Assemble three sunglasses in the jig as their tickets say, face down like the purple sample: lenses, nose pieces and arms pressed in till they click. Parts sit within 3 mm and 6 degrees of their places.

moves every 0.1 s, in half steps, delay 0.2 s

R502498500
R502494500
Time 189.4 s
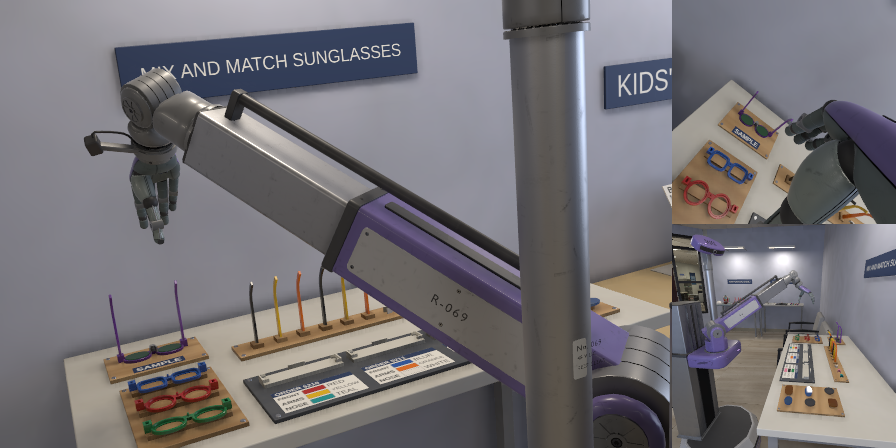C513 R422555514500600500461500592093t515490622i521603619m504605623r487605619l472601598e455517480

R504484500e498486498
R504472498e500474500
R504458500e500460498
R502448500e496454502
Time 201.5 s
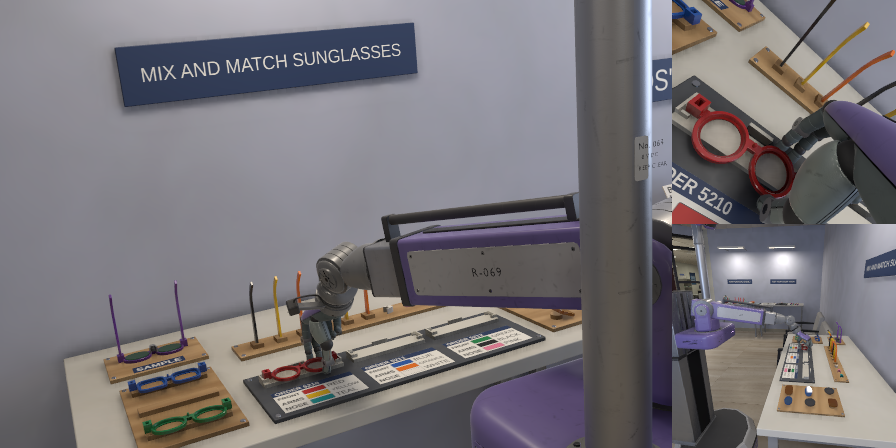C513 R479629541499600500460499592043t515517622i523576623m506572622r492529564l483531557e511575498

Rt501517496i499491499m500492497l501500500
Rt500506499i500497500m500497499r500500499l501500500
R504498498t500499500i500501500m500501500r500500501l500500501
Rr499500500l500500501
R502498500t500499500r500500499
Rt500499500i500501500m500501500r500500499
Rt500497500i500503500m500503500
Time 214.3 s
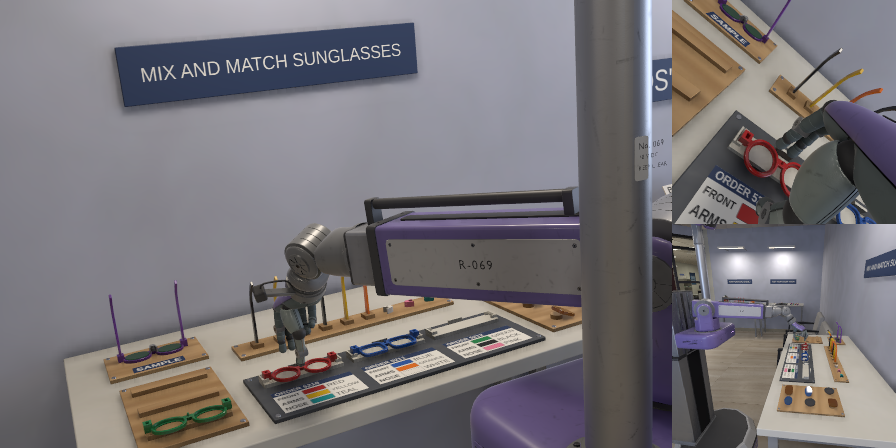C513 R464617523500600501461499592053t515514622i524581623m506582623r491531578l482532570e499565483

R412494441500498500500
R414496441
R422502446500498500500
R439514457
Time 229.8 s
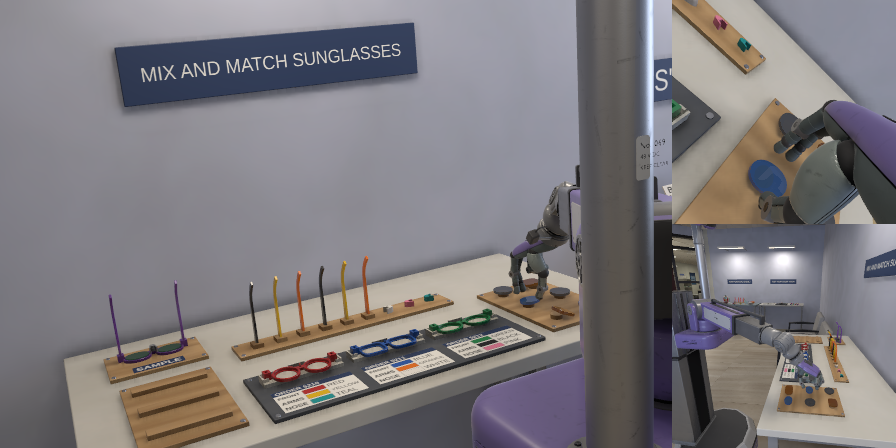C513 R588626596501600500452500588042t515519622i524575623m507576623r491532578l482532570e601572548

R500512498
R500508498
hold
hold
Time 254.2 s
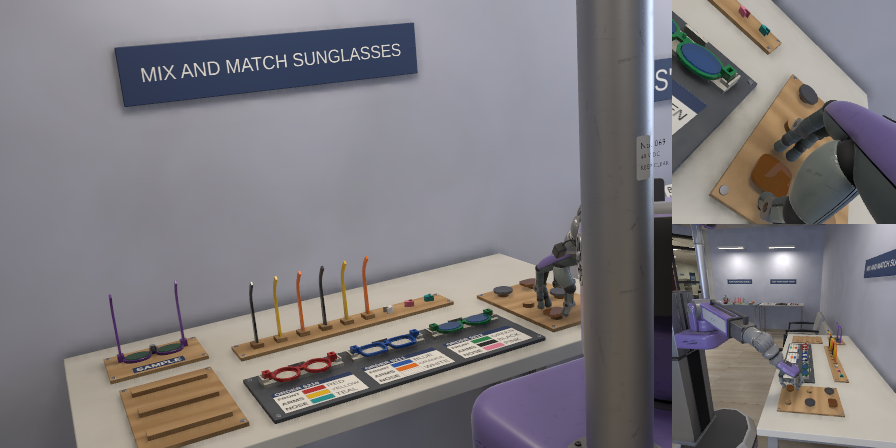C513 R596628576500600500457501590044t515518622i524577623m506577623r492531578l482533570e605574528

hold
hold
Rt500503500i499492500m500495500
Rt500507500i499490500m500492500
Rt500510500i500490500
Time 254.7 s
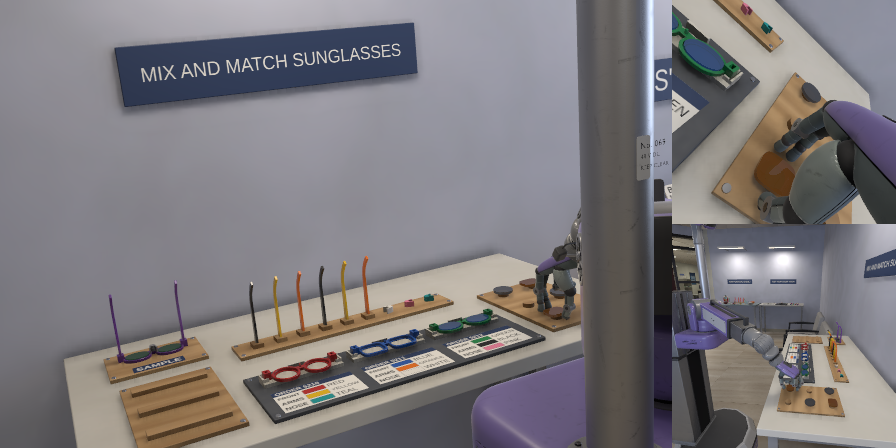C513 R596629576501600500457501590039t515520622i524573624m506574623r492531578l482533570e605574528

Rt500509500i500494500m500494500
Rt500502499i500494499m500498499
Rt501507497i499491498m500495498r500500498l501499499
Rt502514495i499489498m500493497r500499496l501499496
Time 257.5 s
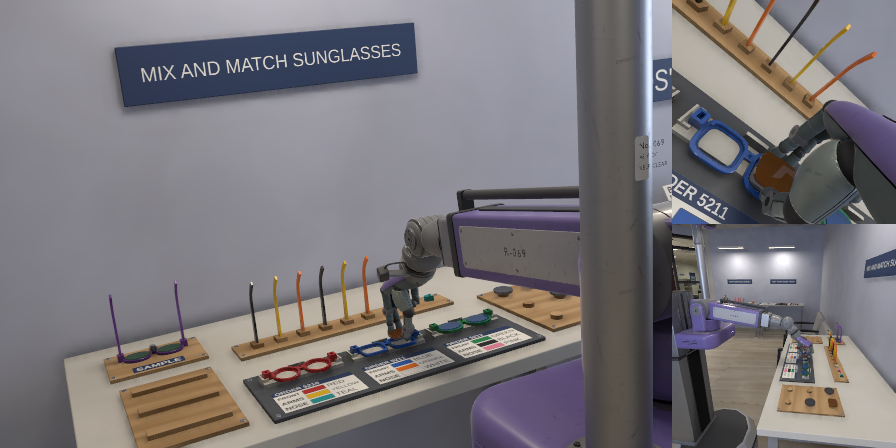C513 R517625558500600499460501592029t516523622i524567623m506568623r492529565l483531557e541570511

hold
hold
R504498498
hold
R504498500
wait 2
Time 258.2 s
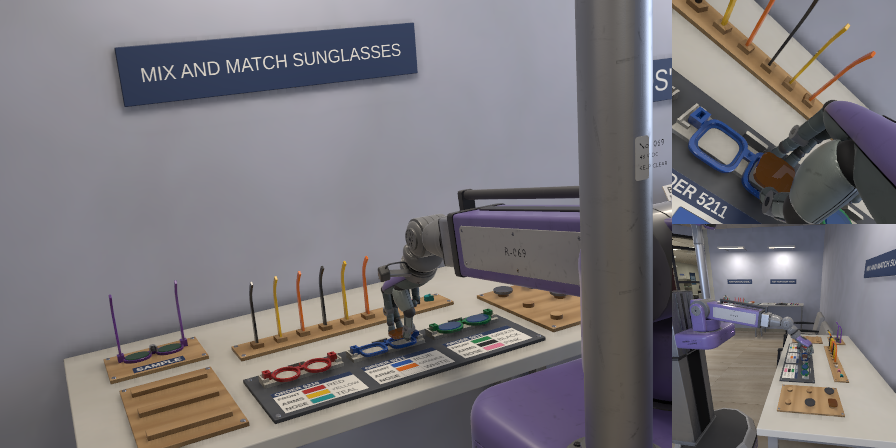C513 R517624558500600499460501591029t516523622i524567623m506568623r492529565l483531557e542570511

R500500498504500498500
R500504498506500496500
R502510498
R502512500502500500500
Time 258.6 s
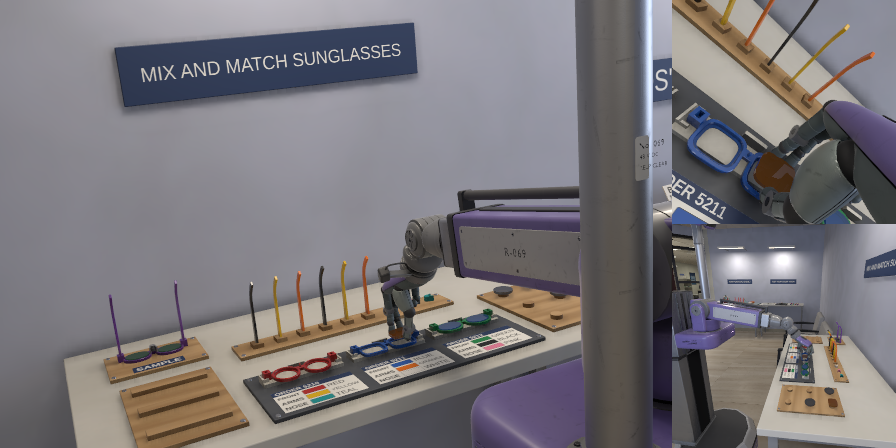C513 R517625558502600502460499591029t516523622i524567623m506568623r492529565l483531557e541571510

R502508500
hold
hold
Rt501512497i499491498m500496499
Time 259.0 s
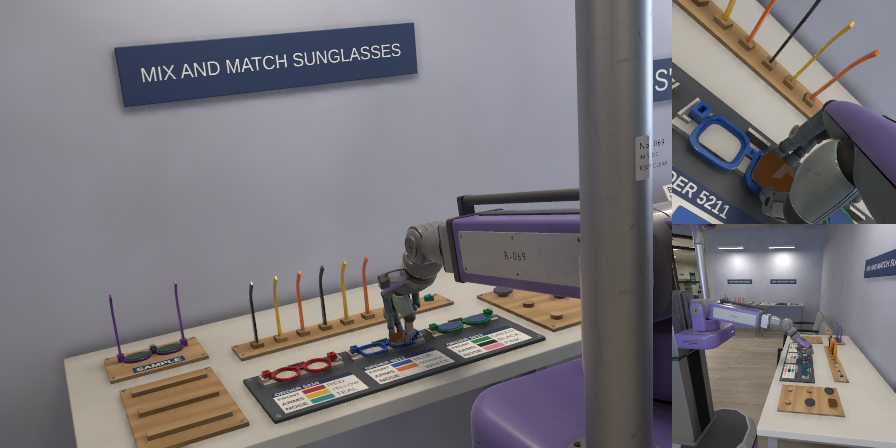C513 R517627558502600503460498591029t516523622i524567623m506568623r492529565l483531557e541573510

Rt500504500i500497500m500499500
Rt500499500i500501500m500501500r500500501
Rr500500501
Rt500499500i500501500m500501500r500500499
Ri500501500r500500499
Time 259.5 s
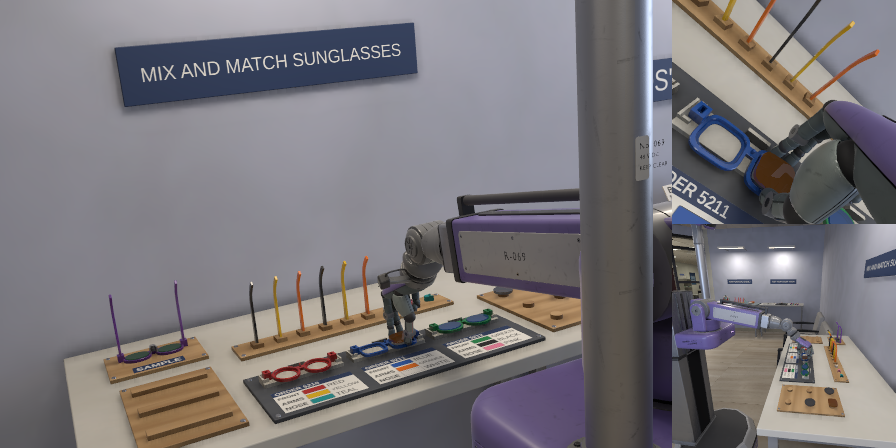C513 R517627558502600502460498591033t515521622i524568624m506569623r492529566l483531557e541573510

Rt500497500i500503500m500503500
Rt501495500i499505500m500504500
Ri499505499
Rt500499500i500504499
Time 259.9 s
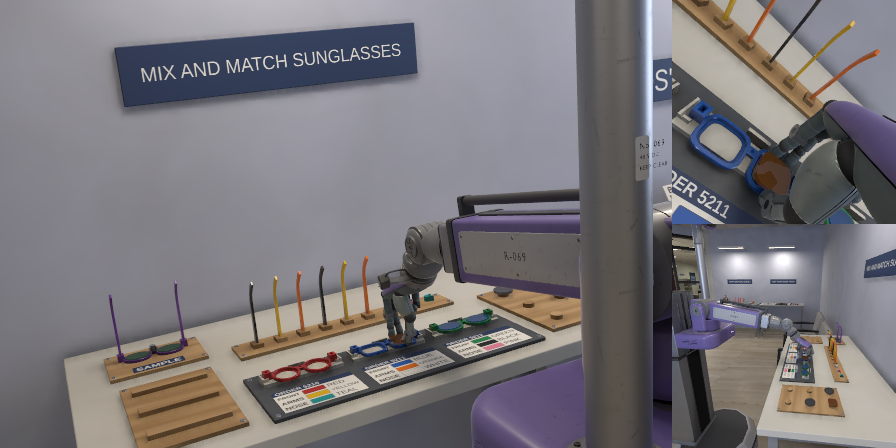C513 R517627558502600503460498591038t515519622i524571624m506572623r493529565l483531557e541573510

Rt500502500i500501500r500500501l500500501
Rt499503500i500501500r499501505l499500505
R502496498t499503500r499501506l500499507
R503488490496500500500m500501500l500501509
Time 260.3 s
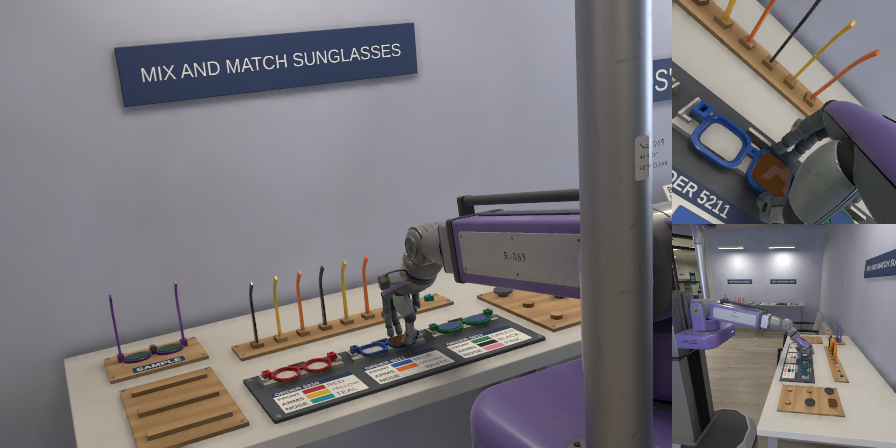C513 R517627558502600502460498591041t516519622i524575623m506574623r492529567l483531558e541573510

R502480478492498499500r500501503l500501505
R503482466490498497500i500499500r500501503l500501503
R505490460490500497500r500501503l500501502
R504496472494500500500r499501503l500501502
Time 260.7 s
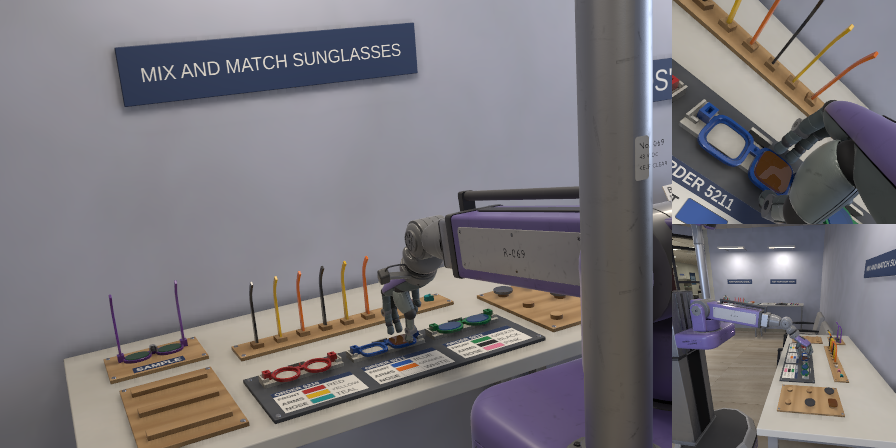C513 R518624554503600498459503591039t515520622i524575623m506574623r492530574l482531566e541570508

Rr499501503l500501502
Rr500500502l500501502
Rl500501502
Rl500500503
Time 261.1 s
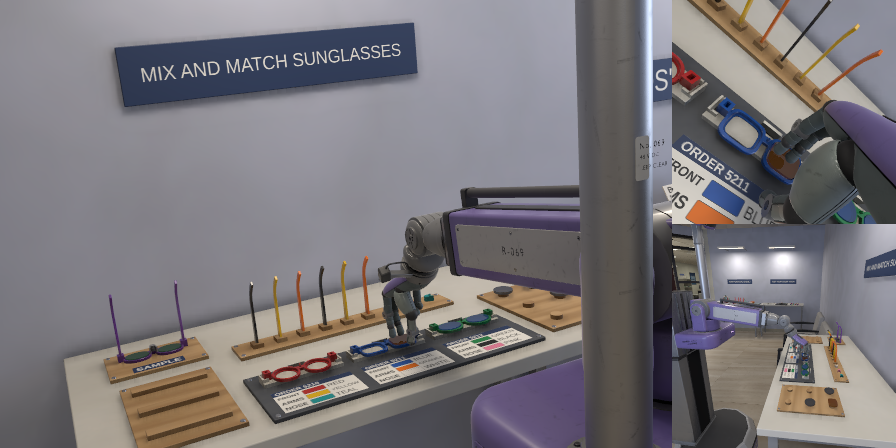C513 R518624550503600496459505591039t515520622i523574623m506574623r491531578l482532568e542569506

R502504502
R502512502
R502516502
R502518500
R502522500
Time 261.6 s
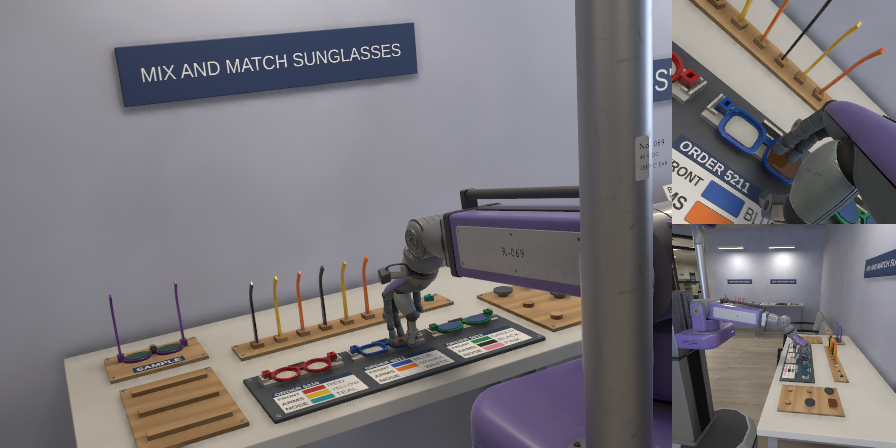C513 R518625551503600496459505591039t515520622i523574623m506574623r492531578l482532570e542570507

R502526498i500501500m501501501
R502526498m501502502
hold
Ri500502500m501503502
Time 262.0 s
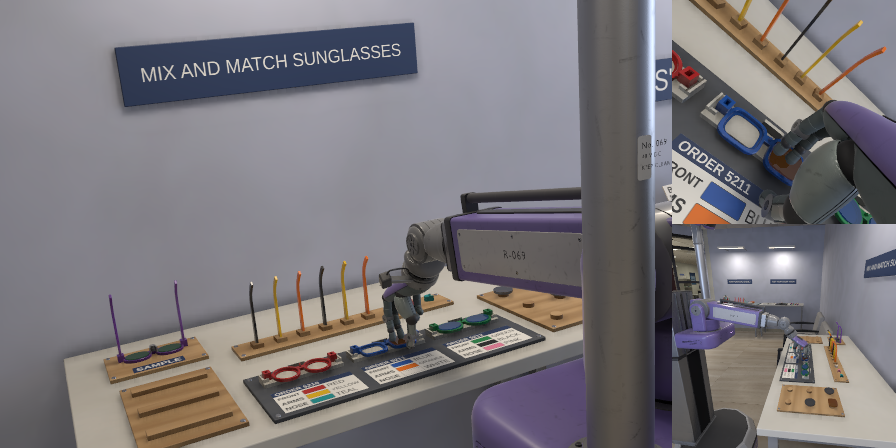C513 R518626551502600498459502591037t515520622i524573623m506573622r492531578l482532570e542571506

Ri500503500m501504502
R502518500t500499500i500505500m501506502
R509490507t500495500i500509500m501511502
R518460520t500494500i500511500m501513502
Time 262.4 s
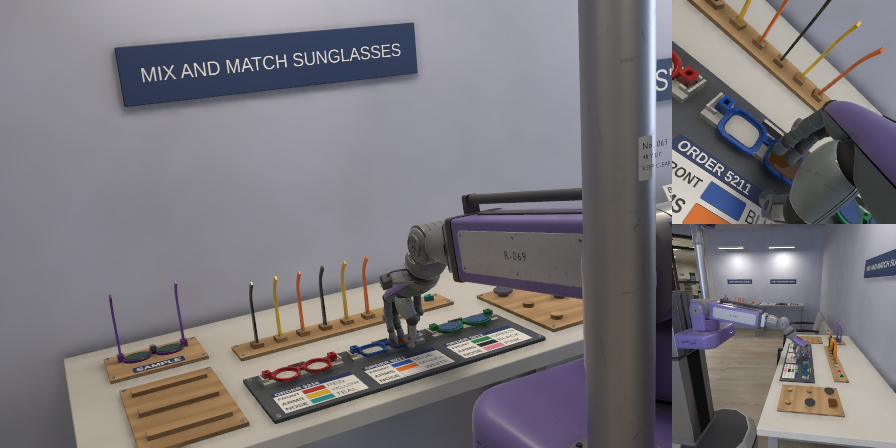C513 R518626551501600498459502591038t515520622i524573623m506573622r492531578l482532570e542571506

R542450546i500506500m500508500
R565460567500500500500i500500501m499500499
R578480580i500498500m499497499
R580494583502500500500i500498500
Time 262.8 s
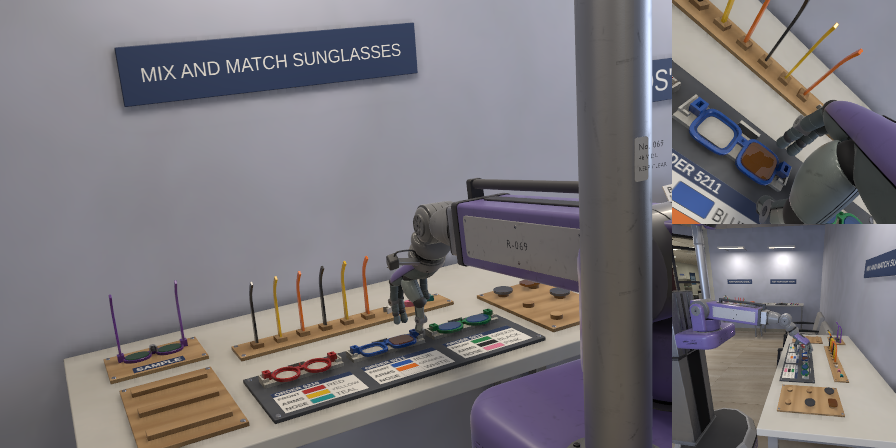C513 R526618559502600496459504591054t515515622i524583623m507584623r492531578l482532570e548565514

R580498583m500498500
R581498585504500500500
R581498585
R582498583
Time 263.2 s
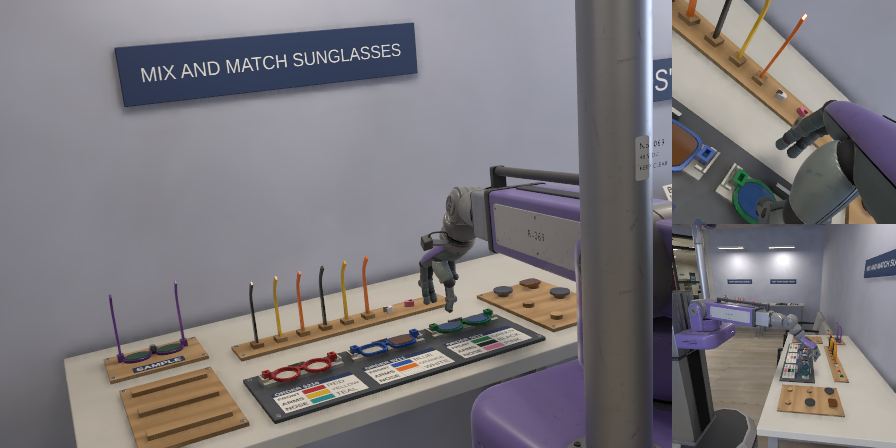C513 R542618577502600497459503591052t515514622i524581623m506581623r492531578l482532570e561565530

R580498583502502500500
R580496583504502500500
R580496583
R578498580504500500500
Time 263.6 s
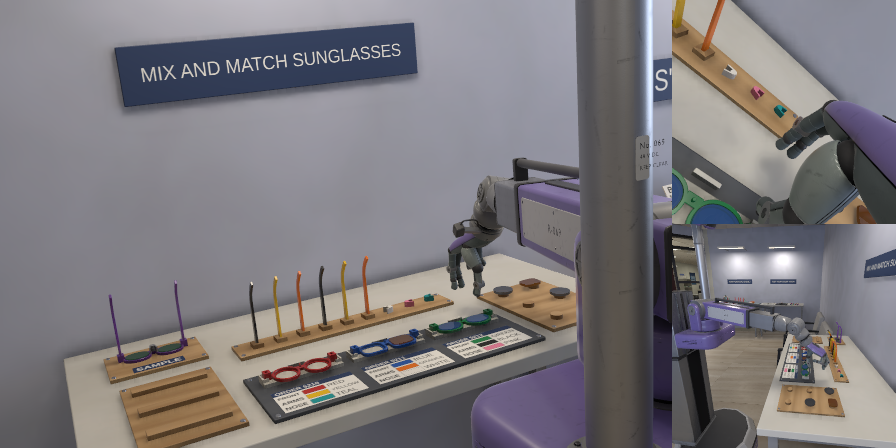C513 R559617595501600498459502591051t515514622i524581623m506580623r492531578l482532570e575565546

R574504578
R569510570
R550524550502500500500
R530534528
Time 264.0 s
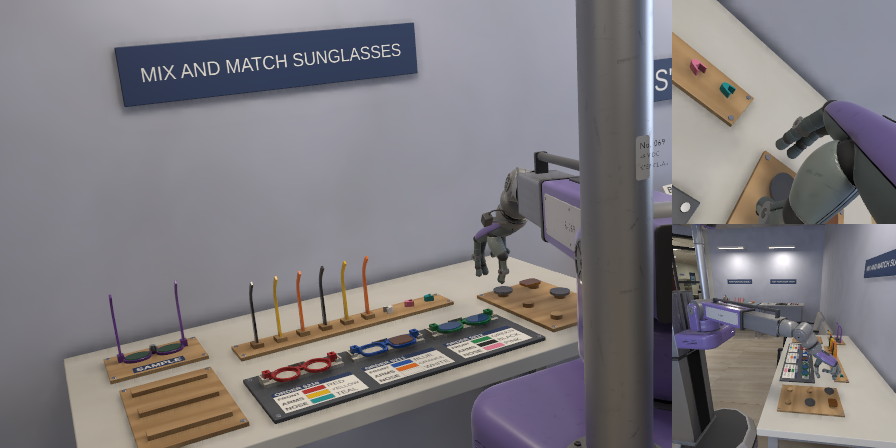C513 R575618611501600500459501591051t515514622i524581623m506580623r492531578l482532570e588566562

R513526511
hold
hold
R500498498
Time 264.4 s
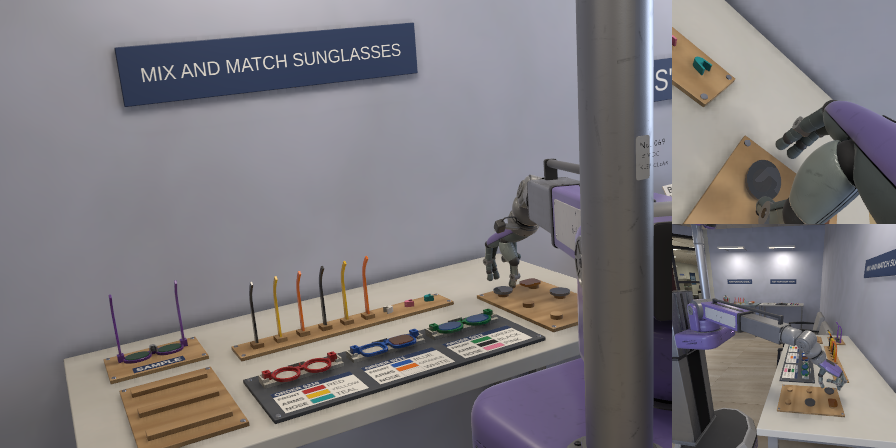C513 R579624615501600500459500591051t515514622i524581623m506580623r492531578l482532570e592571566

hold
hold
hold
R498498498
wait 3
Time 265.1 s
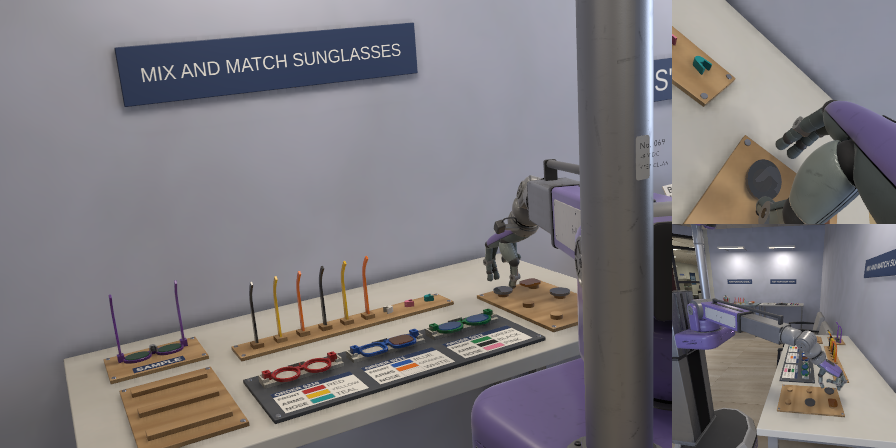C513 R579624615501600500459500591051t515514622i524581623m506580623r492531578l482532570e592571566

R500508498
R500520496
R500522496
R500518498
hold
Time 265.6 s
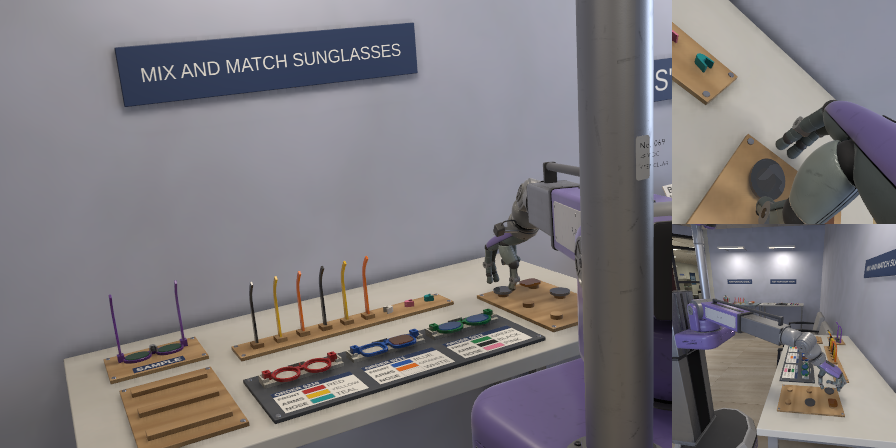C513 R579626615501600500459500591051t515514622i524581623m506580623r492531578l482532570e591574566

hold
hold
Rt500501500i500499500m500498500
Rt500504500i500495500m500495500
Rt500508500i500492500m500492500
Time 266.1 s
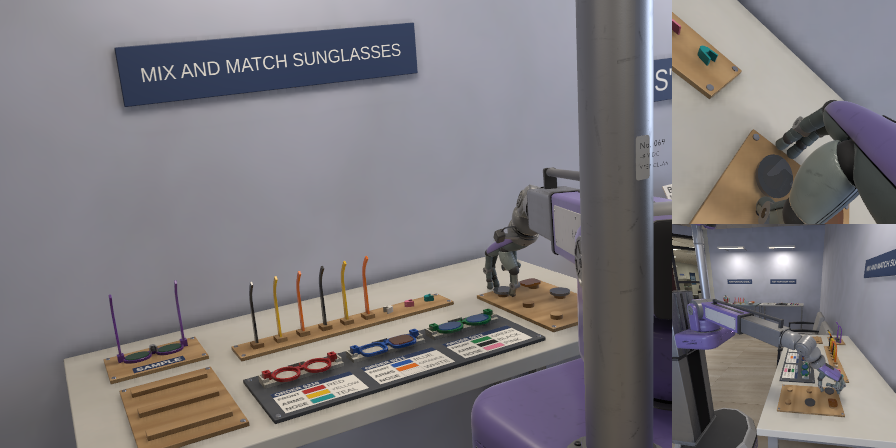C513 R579628615501600500459500591051t515514622i524581623m506580623r492531578l482532570e591575566

Rt500510500i500490500
Rt500508500i500495500m500495500
Rt500495500i500498500m500499500
Rt501501498i499496499m500497499r500500498l500500499
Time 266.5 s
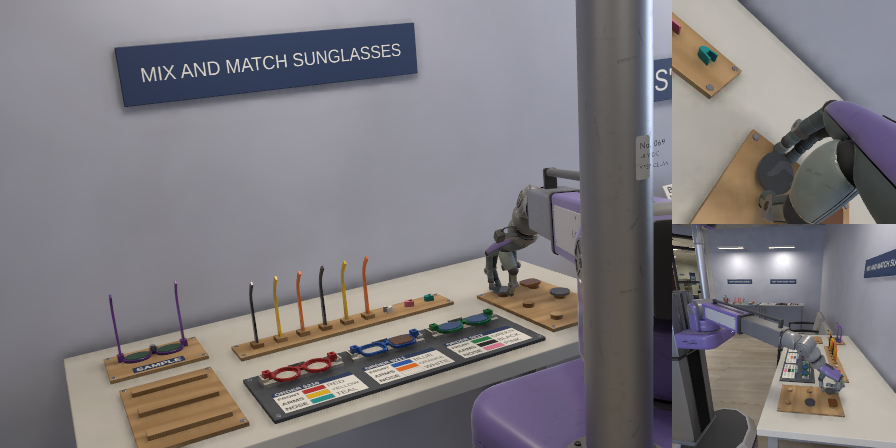C513 R579628615501600500459500591038t515521623i524573623m506573623r492531578l482532570e591575566

Rt501508497i499493499m500495498r500499496l501500497
R500496498t502515497i499493499m500493498l502499496
R498476496t501513497r500499496l502500496
R493456491t501515497i499491499m500493499r500499496l502499496
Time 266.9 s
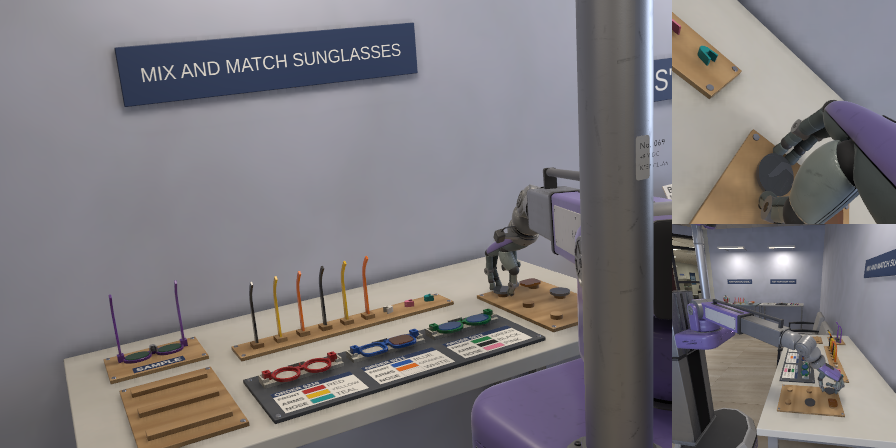C513 R579628615501600500459500591036t515520621i523571623m506571622r492530576l482532567e591575566

R472450476t501509498i500493499m500495499r500499496l501499496
R449456460r500499496l501499496
R428472444r500499496l501499496
R417486435t501512498i499493499m500494499r500499496
